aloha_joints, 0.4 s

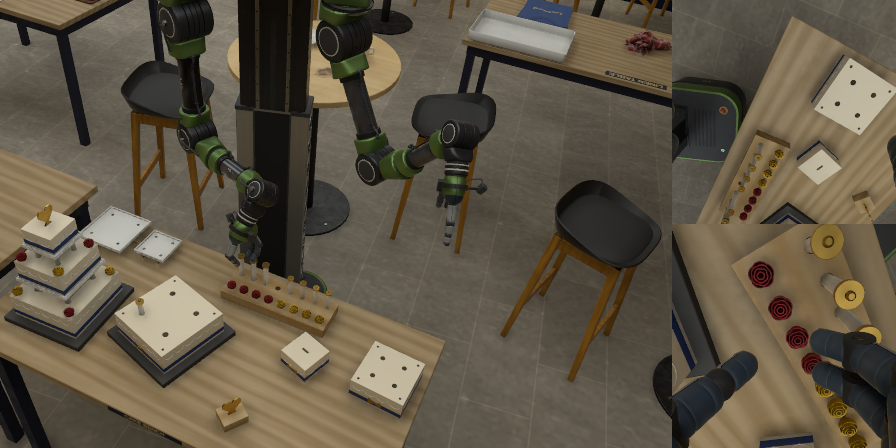R joints -47 -4 99 -40 -93 -95, 380 -6 901, 0 0 -100, -75 66 0, 32, tips 0 -25 145, 12 24 146, -12 25 147. L joints 49 23 116 29 -107 151, 439 550 1194, 0 0 -100, 100 4 0, 126, tips 0 75 145, 12 -74 147, -12 -74 147. Torso joints 768. Base. Camera 1756 305 2293, -75 -2 -66, -10 99 7
[0.848, 0.410, 2.033, 0.510, -1.876, 2.634, 1.00, 0.000, 0.075, 0.145, 0.012, -0.074, 0.147, -0.012, -0.074, 0.147, -0.813, -0.065, 1.723, -0.695, -1.617, -1.652, 0.26, 0.000, -0.025, 0.145, 0.012, 0.024, 0.146, -0.012, 0.025, 0.147, 0.768, 0.000, 0.000, 0.000]

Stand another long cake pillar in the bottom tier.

[0.848, 0.409, 2.034, 0.510, -1.876, 2.635, 1.00, 0.000, 0.075, 0.145, 0.012, -0.074, 0.147, -0.012, -0.074, 0.147, -1.002, -0.018, 1.626, -0.696, -1.693, -1.480, 0.26, 0.000, -0.025, 0.145, 0.012, 0.024, 0.146, -0.012, 0.025, 0.147, 0.768, 0.000, 0.000, 0.000]
